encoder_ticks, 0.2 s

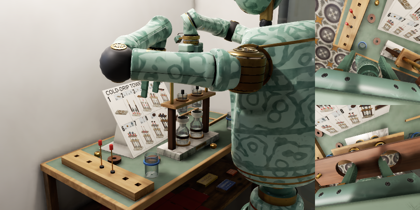R joints 111 40 -82 119 148 -123 133, 399 -147 324, 1 0 -100, -18 -98 0, 51. L joints 103 39 -76 123 136 -126 129, 419 136 306, 17 0 -99, 1 -100 0, 65. Torso joints 302. Base. Camera -153 1047 564, 49 -83 -27, -86 -51 -2
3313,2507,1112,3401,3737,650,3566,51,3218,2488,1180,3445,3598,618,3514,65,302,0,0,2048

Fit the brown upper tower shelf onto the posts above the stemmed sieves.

3308,2507,1111,3402,3731,651,3565,74,3219,2488,1180,3444,3598,617,3514,65,301,0,0,2048
